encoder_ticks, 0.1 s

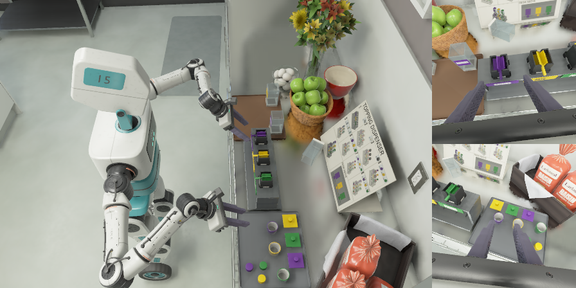R joints 90 85 -68 126 79 -68 32, 499 -333 1143, 70 14 -70, 20 -98 0, 41. L joints 91 32 -74 113 60 -97 75, 539 104 1109, 62 0 -79, 0 -100 1, 85. Torso joints 396. Base. Camera 435 -870 2283, -2 61 -79, 100 -2 -4
3069,3016,1276,3479,2952,1272,2415,41,3088,2410,1206,3335,2731,944,2906,85,396,0,0,2048

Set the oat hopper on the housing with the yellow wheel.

3070,3015,1277,3479,2951,1270,2416,41,3076,2514,1206,3354,2740,994,2841,85,396,0,0,2048
